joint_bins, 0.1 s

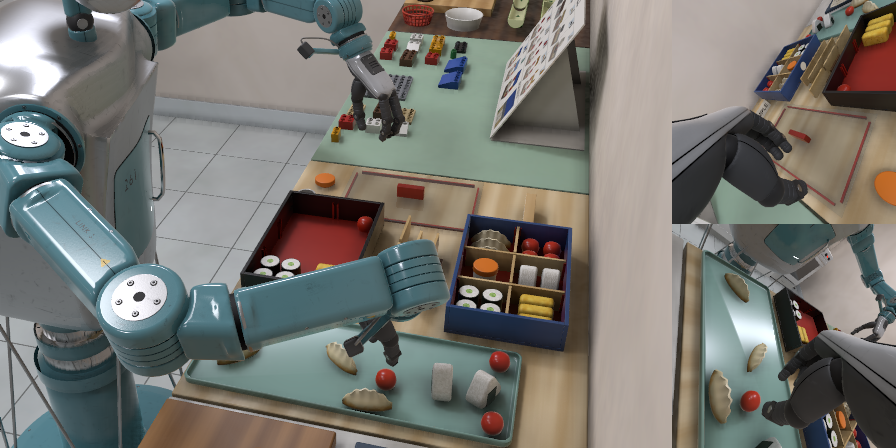R joints 85 49 -63 69 114 -95 -104, 554 -295 877, 18 12 -98, -51 86 1, 20, tips 15 23 124, 15 71 126, 6 44 74. L joints 97 68 -81 112 87 -57 5, 529 259 911, 0 0 -100, -77 64 0, 40, tips 15 -20 124, 21 -74 125, 4 -74 125. Torso joints 202. Base. Camera 550 -1079 1590, -6 83 -55, 100 6 -1

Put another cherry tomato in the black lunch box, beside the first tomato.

128 128 128 127 128 128 127 53 128 128 128 128 128 128 128 128 128 128 128 128 128 128 128 128 106 128 128 128 128 128 128 128 128 128 128 128 128 128
